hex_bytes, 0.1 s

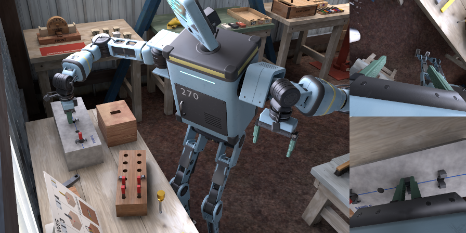R -475 970 1369, 0 100 0, -41 1 91, 13. L 354 734 915, 0 100 0, -81 0 58, 110. Base. Camera 1095, 2 56 83, 100 -3 0

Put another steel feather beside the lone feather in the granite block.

8037FC8087FD7F7800AFC800800800800800800000800800800
